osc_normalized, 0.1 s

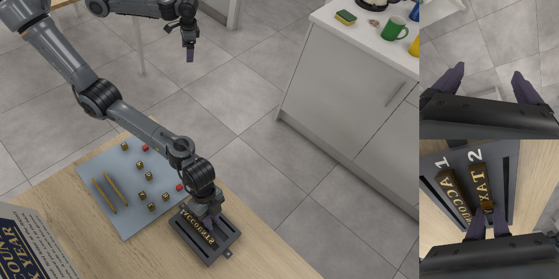R 477 -744 45, 18 -30 -94, 86 51 0, 19. L 546 18 75, 0 0 -100, 0 100 0, 94. Base. Camera 329 -1063 932, 19 56 -80, 97 -23 7

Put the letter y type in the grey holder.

[-0.003, -0.001, 0.000, 0.000, 0.000, 0.000, 0.38, 0.000, 0.000, 0.000, 0.000, 0.000, 0.000, -1.00, 0.000, 0.000, 0.000]
